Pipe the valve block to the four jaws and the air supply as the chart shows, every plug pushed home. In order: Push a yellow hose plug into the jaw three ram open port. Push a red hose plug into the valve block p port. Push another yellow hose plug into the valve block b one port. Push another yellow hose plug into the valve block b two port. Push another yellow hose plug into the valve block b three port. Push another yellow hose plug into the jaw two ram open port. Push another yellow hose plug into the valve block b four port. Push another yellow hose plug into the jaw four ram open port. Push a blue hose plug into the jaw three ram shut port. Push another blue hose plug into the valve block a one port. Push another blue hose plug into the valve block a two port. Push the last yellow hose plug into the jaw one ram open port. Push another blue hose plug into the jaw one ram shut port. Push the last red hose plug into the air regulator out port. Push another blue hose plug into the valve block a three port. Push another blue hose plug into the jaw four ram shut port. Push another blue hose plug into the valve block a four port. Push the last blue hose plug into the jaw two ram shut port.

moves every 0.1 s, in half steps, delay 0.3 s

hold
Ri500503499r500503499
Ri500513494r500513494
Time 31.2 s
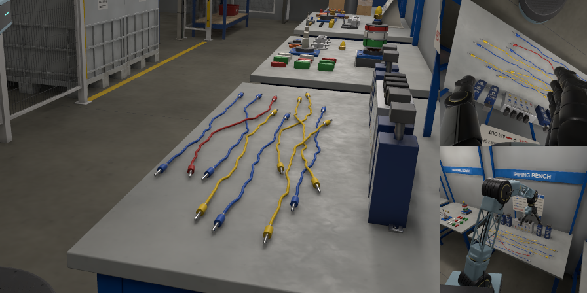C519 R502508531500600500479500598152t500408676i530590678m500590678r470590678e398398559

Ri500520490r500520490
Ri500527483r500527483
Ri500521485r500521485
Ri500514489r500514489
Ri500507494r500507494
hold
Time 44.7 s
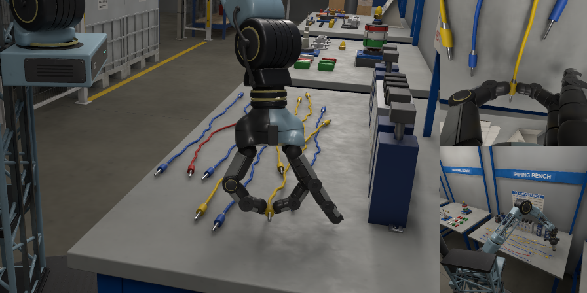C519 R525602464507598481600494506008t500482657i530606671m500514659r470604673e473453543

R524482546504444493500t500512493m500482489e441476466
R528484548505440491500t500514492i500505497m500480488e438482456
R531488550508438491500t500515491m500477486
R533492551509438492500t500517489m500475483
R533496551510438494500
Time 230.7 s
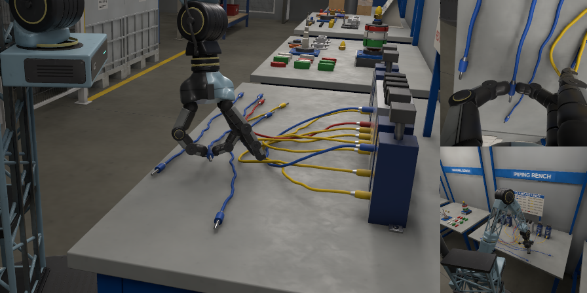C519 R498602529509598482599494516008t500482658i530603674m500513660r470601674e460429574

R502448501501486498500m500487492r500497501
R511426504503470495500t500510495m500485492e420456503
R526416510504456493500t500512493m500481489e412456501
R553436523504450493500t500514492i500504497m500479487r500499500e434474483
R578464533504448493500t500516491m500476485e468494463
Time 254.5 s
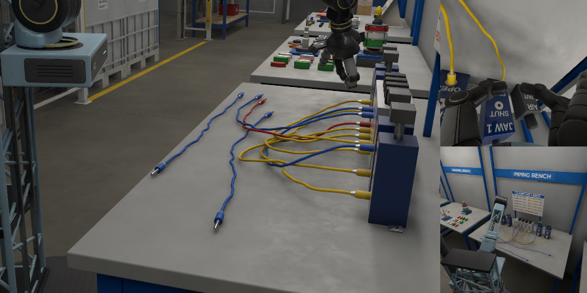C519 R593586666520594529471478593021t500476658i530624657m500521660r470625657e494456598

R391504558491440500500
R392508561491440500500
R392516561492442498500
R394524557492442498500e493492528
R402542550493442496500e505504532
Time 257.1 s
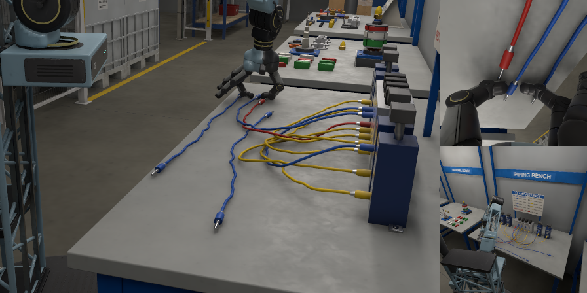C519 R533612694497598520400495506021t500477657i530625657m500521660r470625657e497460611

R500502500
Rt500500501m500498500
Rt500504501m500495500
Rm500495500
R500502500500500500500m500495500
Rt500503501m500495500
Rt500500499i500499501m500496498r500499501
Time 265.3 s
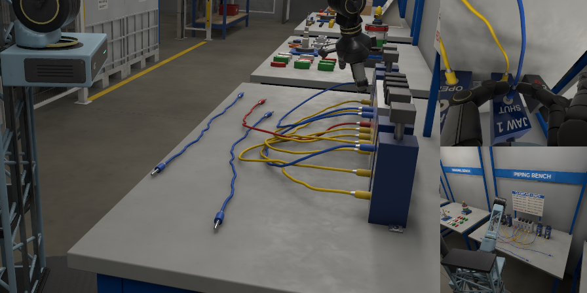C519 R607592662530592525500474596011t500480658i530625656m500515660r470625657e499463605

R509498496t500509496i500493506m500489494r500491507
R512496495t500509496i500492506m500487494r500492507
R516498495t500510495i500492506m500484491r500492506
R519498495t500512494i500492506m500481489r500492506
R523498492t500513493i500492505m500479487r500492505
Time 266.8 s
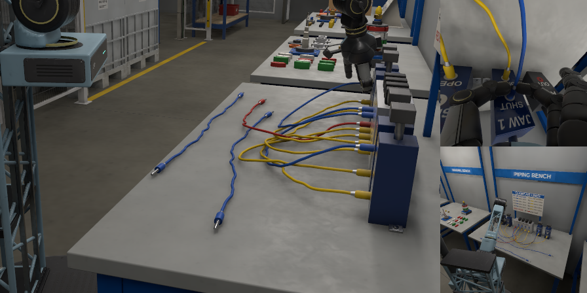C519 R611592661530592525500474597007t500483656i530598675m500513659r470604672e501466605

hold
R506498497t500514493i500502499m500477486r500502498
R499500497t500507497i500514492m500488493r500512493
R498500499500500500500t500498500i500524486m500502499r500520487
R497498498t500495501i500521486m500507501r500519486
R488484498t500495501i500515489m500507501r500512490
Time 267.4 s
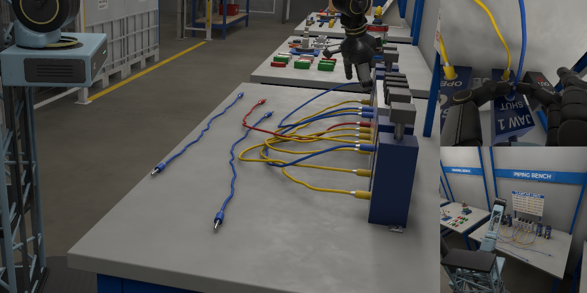C519 R611592661530592525500474596007t500483657i530596676m500513659r470601674e501466605

R471468498500498500500t500496501i500505496m500506501r500508493
R445456503497486501500t500498501i500508493m500502501r500507494e465450492
R422456511495470502500i500504496r500505496
R402466523492454502500m500499500r500502498
R386480530491442504500i500501499r500501499
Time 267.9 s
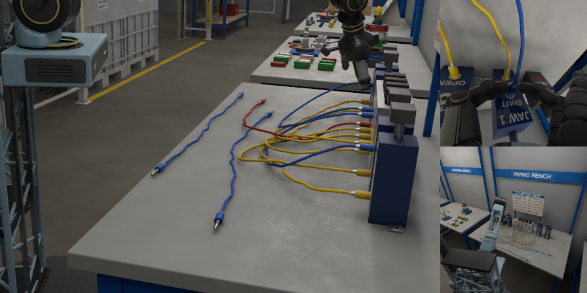C519 R606587660530592525498474597020t500478658i530621660m500521660r470621660e496459603

R379492535488438505500t500501500
R378498537489436503500
R377502538487434502500
R377502538488436500500
R376504540489436499500
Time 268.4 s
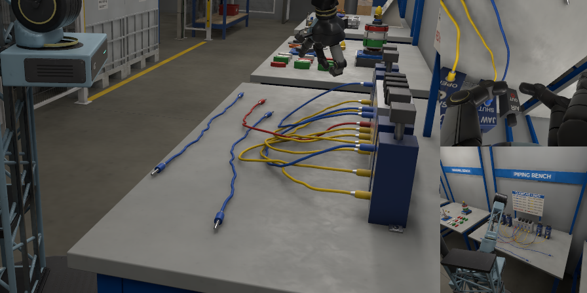C519 R578581667516595528454482587019t500477658i530625657m500521660r470624657e487448596

R377510538489436499500
R389534534490436497500
R407562530492438498500
R444582519492446498500
R474588509495456497500
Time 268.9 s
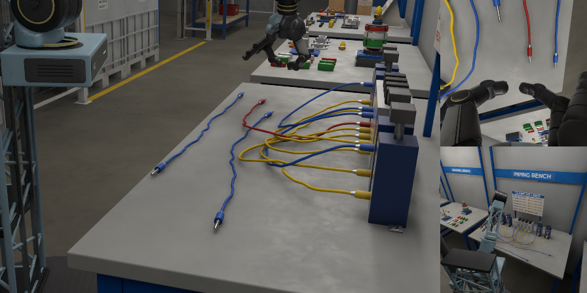C519 R545583677504597524413491548019t500478658i530625657m500520660r470625657e482442596

R494572503498472496500
R498550499499486497500
R500524500
R500508500
hold
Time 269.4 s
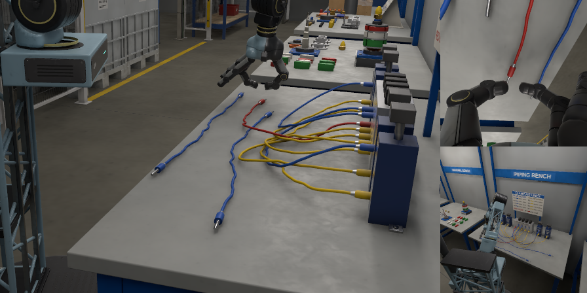C519 R535603680498598519401496510019t500478658i530625657m500520660r470625657e492453600

hold
hold
R500510491499498502500
R501520482501496503500
R502528485
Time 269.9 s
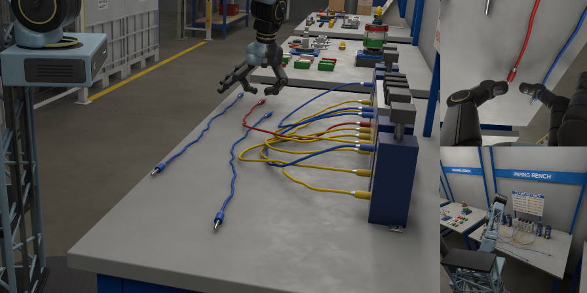C519 R535605680499598519401497510019t500478658i530625657m500520660r470625657e492453600

R500526496
R499522502
R500516500e504504514
R501512498e500502512
R500506500e501502507
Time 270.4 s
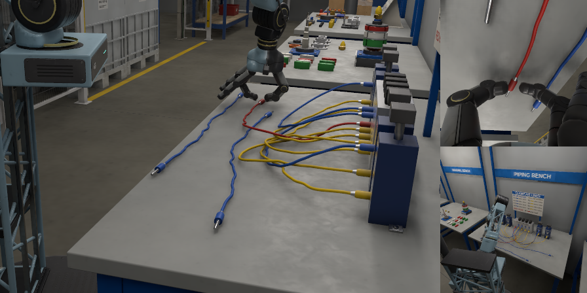C519 R535610678497598520400495508019t500478658i530625657m500520660r470625657e495457599

Re501502503
R498502499
Rt500499500
hold
Rt500501501m500498500
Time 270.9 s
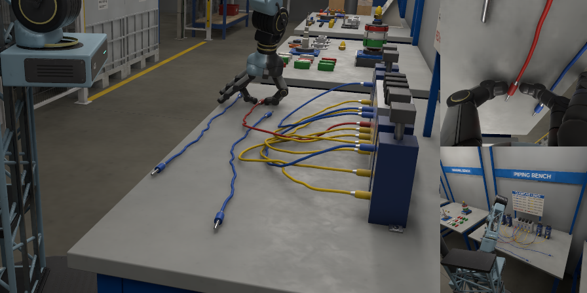C519 R535612678497598519400496508019t500478658i530625657m500520660r470625657e495458601

Rt500504501m500495500
Rm500495500
Rt500504500m500495499
Rt500499500m500499499
R500502500t500502498i500497503m500494496r500497502
Rt500505496i500493506m500488493r500494505
Rt500508495i500493506m500485492r500493506
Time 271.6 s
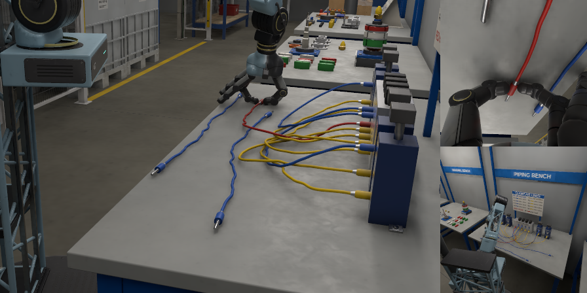C519 R535612678497598519400496508012t500481658i530625657m500516661r470625657e495458601

R500498500t500507496i500492506m500488494r500492506
R500490500t500509496i500492506m500488495r500492506
R500478500i500492506r500492506
R500466500i500492506r500492505
R500458500t500510495i500492505m500487494r500492505
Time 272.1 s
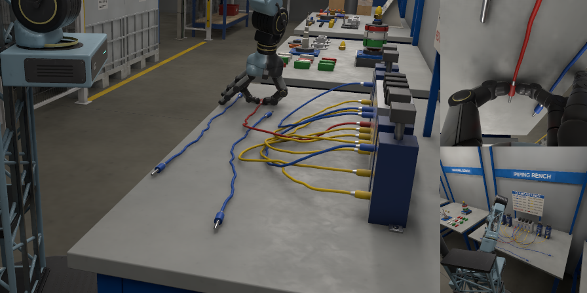C519 R535612678497598519400495508007t500482657i530618663m500513658r470616664e495457600

R500462500i500492505r500492505
R500470500i500493504r500492505
Ri500493504r500493504
R500494500
hold
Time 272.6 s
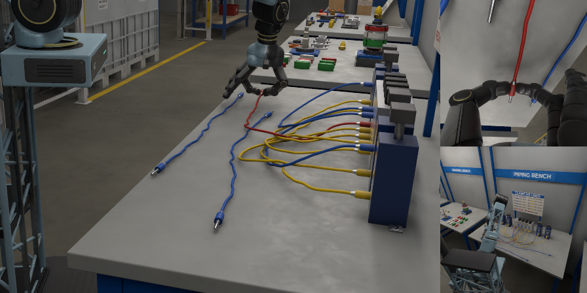C519 R535603678497598519400496508007t500483657i530605671m500513659r470604672e491452598

hold
Ri500498501r500499500
hold
R503494499500504500500t500512493m500482490r500499500
R512474502499512502500t500513492m500480489r500498501
R527454506501522503500t500514492i500499500
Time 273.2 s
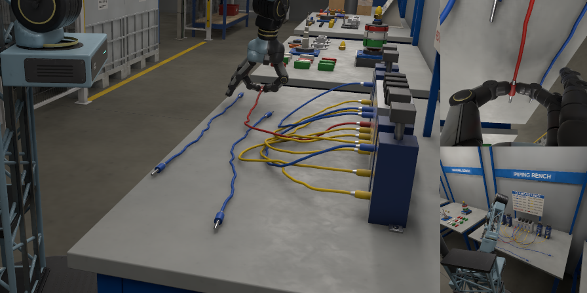C519 R535602678497598519400495508007t500483657i530599675m500513659r470597675e491452597

R539442508502536505500m500480489r500498501
R551440511502546508500i500499500
R569444516502554508500i500497501
R583454520503556506500
R590470523503558506500
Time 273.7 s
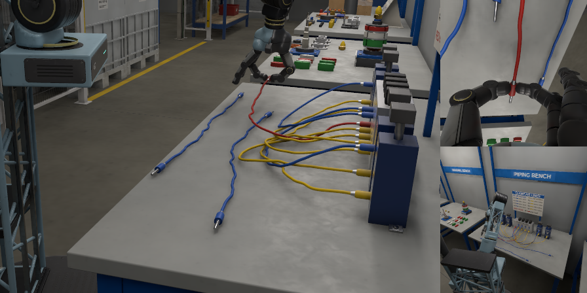C519 R543590680498598521406491533006t500483657i530597675m500513659r470595676e487448598

R596486522506558506500
R597496523506558506500
R597500520507558504500
R597500523508560502500
R596504522508560502500
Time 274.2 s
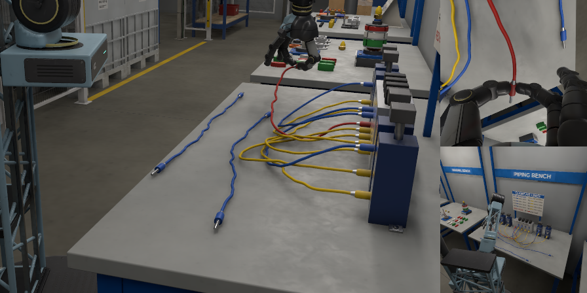C519 R567583686503597524437483576006t500483657i530595676m500513659r470595676e491453607

R595514519506558501500
R592528516507558499500
R584548511508558498500
R571562504508550498500
R557570498505532496500
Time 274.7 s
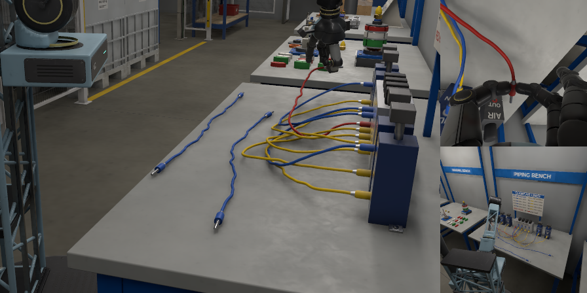C519 R593586691513596525487476596006t500483657i530595676m500513659r470595676e498464619

R542566494502516497500
R527554492
R516536495
R508516498
hold
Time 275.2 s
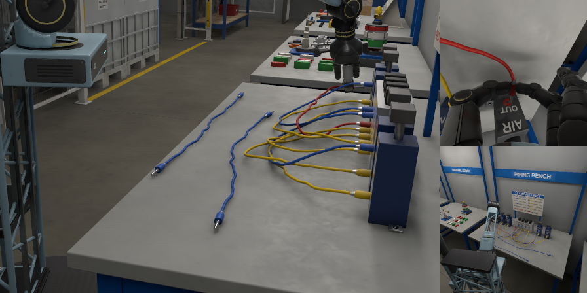C519 R607602691520595524513473595006t500483657i530595676m500513659r470595676e505479625

hold
hold
hold
hold
R508500498501506498500
R514500496499510497500
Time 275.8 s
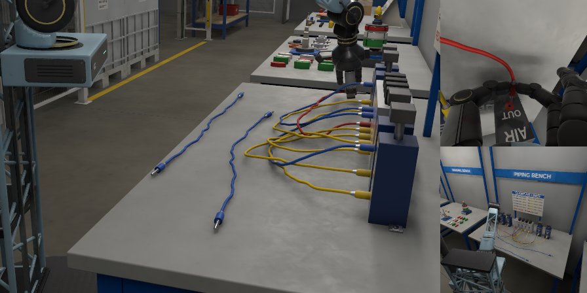C519 R608604690521595524512473595006t500483657i530595676m500513659r470595676e506481625

R514500496t500514491
R511500497
R512500495
R513498498
R511498501
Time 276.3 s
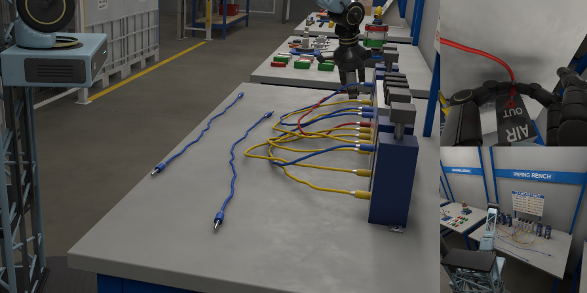C519 R611605690523594523516473595006t500483657i530595676m500513659r470595676e506482627

R511496504
R512496502
R511496501
R509498500
R512498500
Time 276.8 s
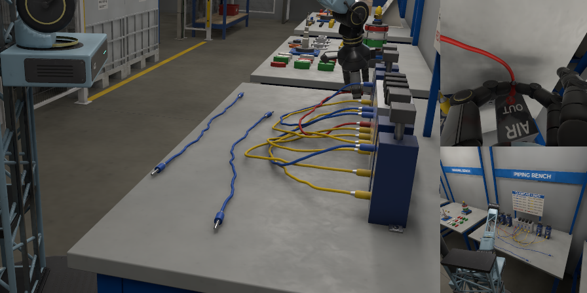C519 R614604690523595523516473595006t500483658i530595676m500513659r470595676e507484627

Rm500481490
hold
R507496499
hold
hold
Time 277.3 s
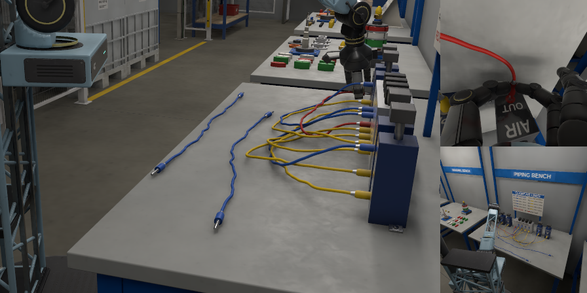C519 R615604690523595523516473595006t500483658i530595676m500513659r470595676e508485627

hold
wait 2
R503498502t500509494m500488494
Rt500502499m500497499
R499502502498492495500t500499500m500500501
R495504502498486487500m500501500
